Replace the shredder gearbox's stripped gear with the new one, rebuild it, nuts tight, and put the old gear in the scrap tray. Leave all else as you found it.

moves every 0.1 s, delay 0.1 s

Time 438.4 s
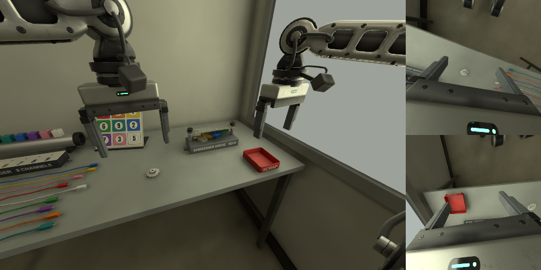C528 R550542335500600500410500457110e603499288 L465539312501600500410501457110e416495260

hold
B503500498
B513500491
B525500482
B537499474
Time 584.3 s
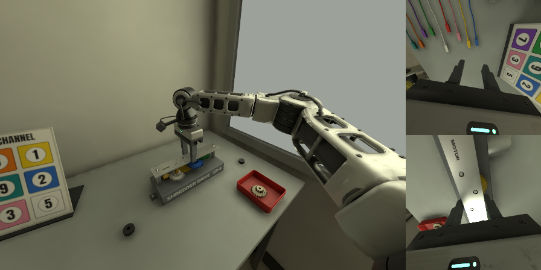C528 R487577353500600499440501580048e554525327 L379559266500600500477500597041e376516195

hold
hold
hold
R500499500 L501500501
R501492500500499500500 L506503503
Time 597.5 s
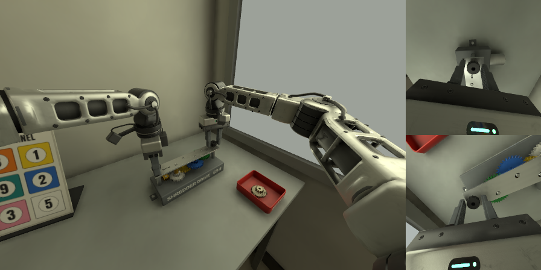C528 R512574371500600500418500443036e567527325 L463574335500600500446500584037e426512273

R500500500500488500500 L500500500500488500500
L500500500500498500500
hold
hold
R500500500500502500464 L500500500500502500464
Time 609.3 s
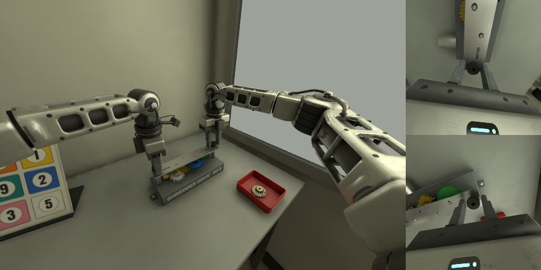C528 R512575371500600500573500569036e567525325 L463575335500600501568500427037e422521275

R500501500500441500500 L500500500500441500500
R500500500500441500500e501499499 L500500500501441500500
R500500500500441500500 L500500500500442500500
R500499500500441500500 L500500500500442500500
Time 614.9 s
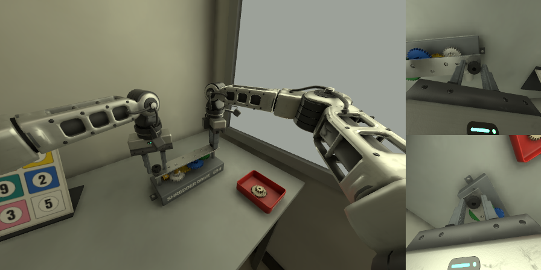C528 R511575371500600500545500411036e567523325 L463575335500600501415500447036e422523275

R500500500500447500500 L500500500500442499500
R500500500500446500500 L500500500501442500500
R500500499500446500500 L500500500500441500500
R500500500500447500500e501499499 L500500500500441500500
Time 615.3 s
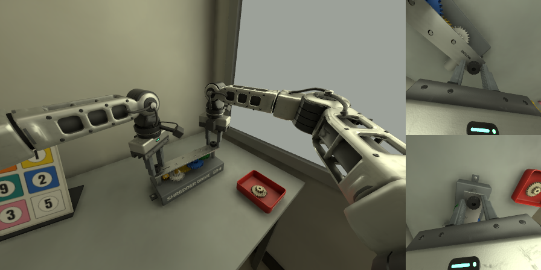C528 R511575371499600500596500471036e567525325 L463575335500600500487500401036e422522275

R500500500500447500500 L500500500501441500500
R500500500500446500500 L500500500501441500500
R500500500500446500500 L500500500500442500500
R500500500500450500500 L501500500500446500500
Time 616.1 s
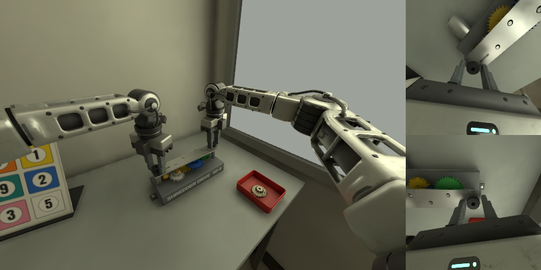C528 R512575371500600500563500578036e566525325 L463575335499600501592501461036e423520275

R500500500500501500464 L500500500500500500464
R500500500500502500500 L500500500500502500500
R500500500500507500500 L500500500500507500500
R500500500500527500500 L500500500500525500500
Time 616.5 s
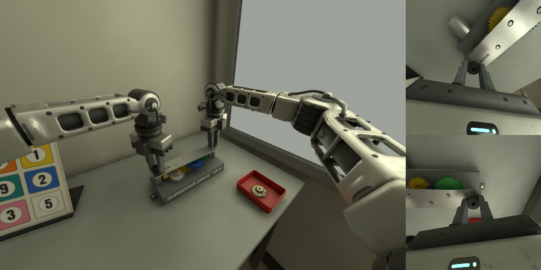C528 R511575371500600499565500576025e566525325 L463575335499600500591501459026e423520275

R500500500500547500500 L500500500499544500500
R500500500500557500500e501495499 L500500500499553500500
R500500500500559500500 L500500500499554500500
R500500500500559500500 L500500500499554500500
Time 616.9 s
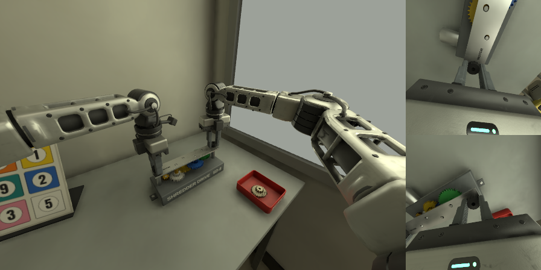C528 R512575371500600500599500516025e567524325 L463575335500600501548501412026e422522275

R500500500500559500500 L500500500499554500500
R500500500500559500500 L500500501499554500500
R500500500500557500500 L500500501499554500500
R500500500500548500500 L500500501499554500500
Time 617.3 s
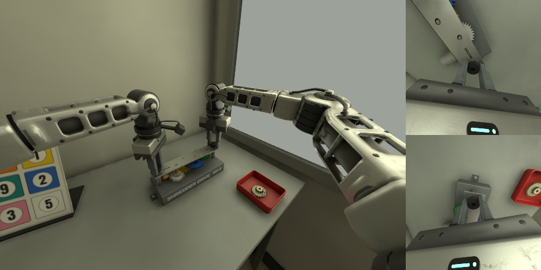C528 R512575371499600500575501434025e567524325 L463575334500600501469501405026e422523275

R499500500500538499500 L500500501499553500500
R499500500500527500500 L500500501500546500500
R499500500500518500500e500497499 L500500501500536500500
R500500500500510500500 L500500502500525500500
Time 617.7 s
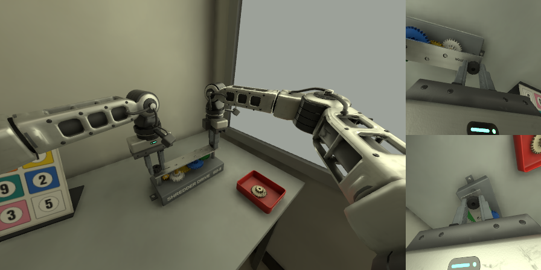C528 R512575371500600500535500406026e567523325 L463575334501600500414501450026e421525275

L500500502500516500500
L500500502500508500500
L500500502500503500500
hold
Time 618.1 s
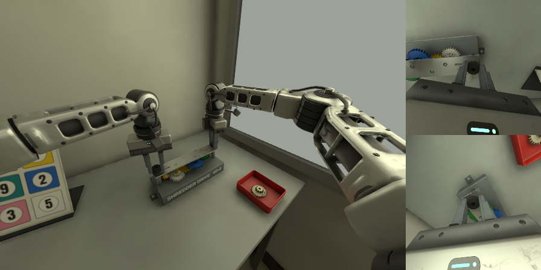C528 R512575371500600500530500405026e567523325 L463575334501600500405501469026e421525275

hold
R500500500500509500500 L501500502500522501500
R500500500500516500500 L501500502500541501500
R500500500500512500500 L501500502500531500500
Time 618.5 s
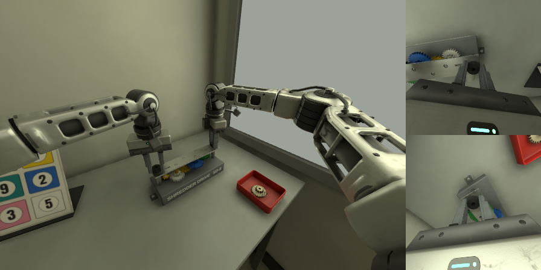C528 R512575371500600500523500403026e567523325 L463575334500600500400500490026e422525276

L501500501500512500500
R500500501500503500500 L501500500500503500500
hold
hold
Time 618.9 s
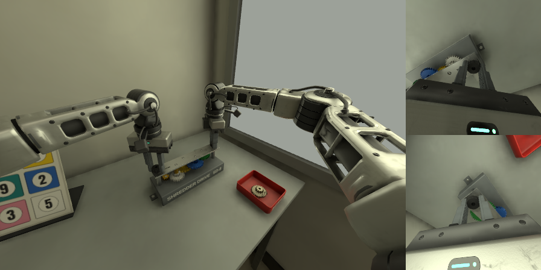C528 R512575371500600500517500401026e567523325 L463575335500600500400500509026e422525276

L501500500500513500500
L501500500500523500500
L501500500500517500500
L501500500500507500500
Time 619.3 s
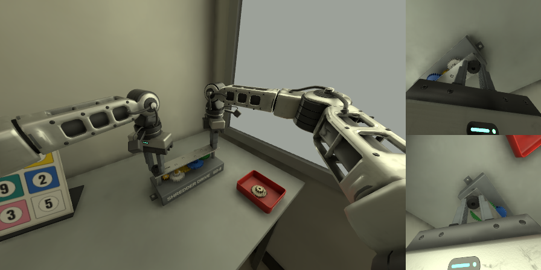C528 R512575371500600500517500401026e567523325 L463575335500600500404500528026e422526276

hold
hold
R500500500500501500540 L501500500500502500540
R500500500500501500540 L501500500500502500540
R500500500500501500540 L501500500500501500540
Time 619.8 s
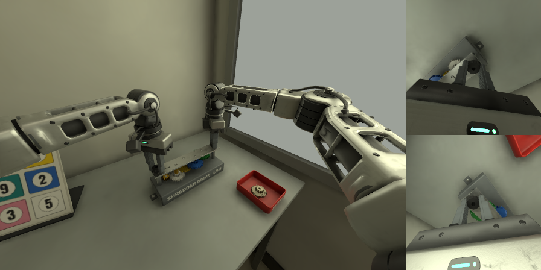C528 R512575371500600500516500401043e567523325 L463575335500600500405500530040e422526276

R500500500500501500522 L499500500500500500525
hold
hold
R500496500 L500496500
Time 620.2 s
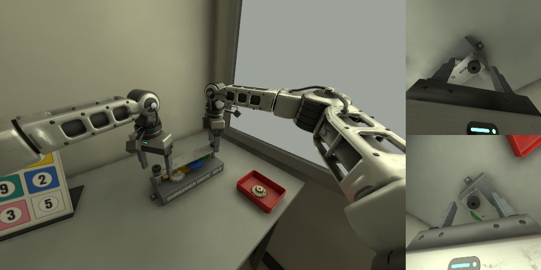C528 R512575371500600500515500401081e567523325 L463575335500600500405500530080e422526276

R500489500 L500489500
R500478498 L500478498
R501469496 L499468495
R503464490 L498464489
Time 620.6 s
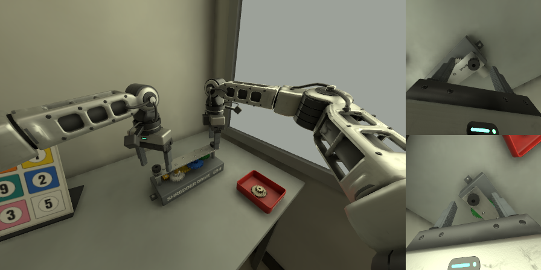C528 R512568371500600500515500401081e566519324 L463568334500600500405500530080e422521275

R506466482 L498466481
R507473480 L498473479
R505480483 L498480483
R503488490 L498489490
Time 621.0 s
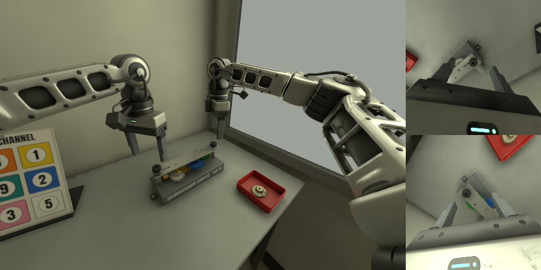C528 R514555364500600501515501401081e571515321 L462555327500600500405500530080e417515271

R502495496 L499495496
hold
hold
hold
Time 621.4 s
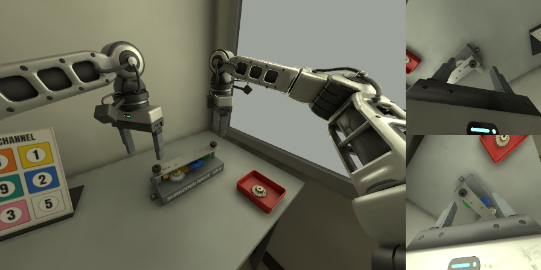C528 R514553362500600500515500401081e572514321 L462553325500600500405500530080e417514271

hold
hold
hold
hold
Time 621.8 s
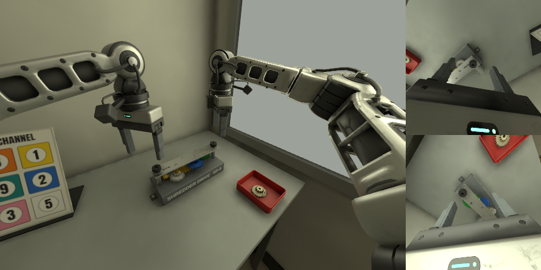C528 R514553362500600500515500401081e572514321 L462553325500600500405500530080e417514271

hold
hold
hold
hold
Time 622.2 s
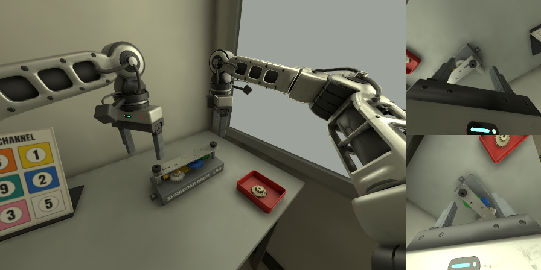C528 R514553362500600500515500401081e572514321 L462553325500600500405500530080e417514271

done
